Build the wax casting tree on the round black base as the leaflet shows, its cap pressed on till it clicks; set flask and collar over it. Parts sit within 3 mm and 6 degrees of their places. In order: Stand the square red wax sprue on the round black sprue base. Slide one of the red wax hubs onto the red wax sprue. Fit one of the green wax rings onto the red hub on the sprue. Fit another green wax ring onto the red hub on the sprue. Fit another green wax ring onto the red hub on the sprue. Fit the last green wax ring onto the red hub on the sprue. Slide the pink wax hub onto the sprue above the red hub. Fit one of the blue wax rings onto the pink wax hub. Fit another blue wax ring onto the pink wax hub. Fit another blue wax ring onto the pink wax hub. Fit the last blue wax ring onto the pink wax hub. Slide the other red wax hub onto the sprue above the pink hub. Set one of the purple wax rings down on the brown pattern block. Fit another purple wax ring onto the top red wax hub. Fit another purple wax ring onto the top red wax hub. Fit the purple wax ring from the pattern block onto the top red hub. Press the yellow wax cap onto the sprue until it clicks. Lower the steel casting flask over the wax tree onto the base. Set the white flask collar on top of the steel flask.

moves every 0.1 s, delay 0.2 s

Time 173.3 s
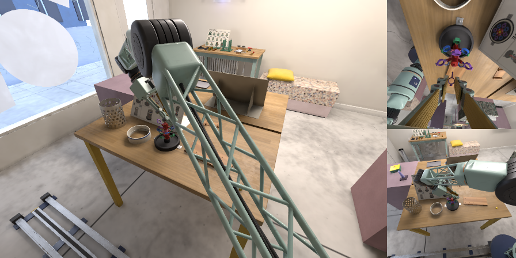C537 R472623429558575469548500588021e481525358

hold
hold
hold
hold
R498501501
R497503502
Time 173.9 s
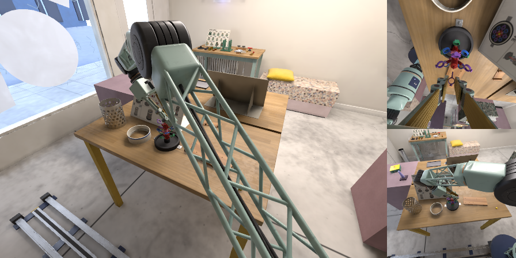C537 R471623430558576469547500588021e481526358

R496504502
R497504502
R497503501
R498503501
R498502501
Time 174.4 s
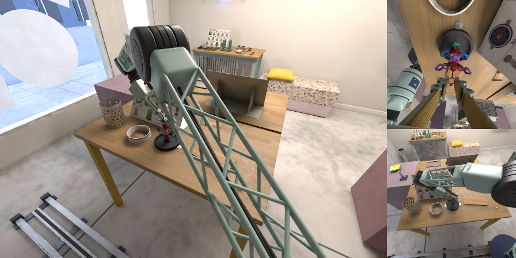C537 R470625431558576469548500588021e480528359

R498502501
hold
hold
hold
hold
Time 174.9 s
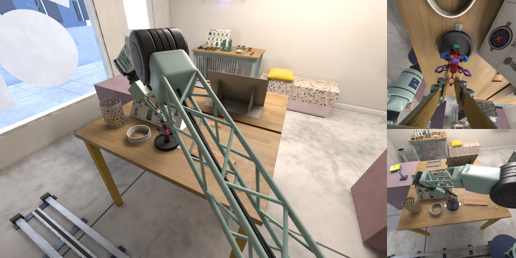C537 R469626431558576469547500588021e479530360

hold
R499502501
R497503502
R496504502
R497503501500501500510
R499502500500500500507
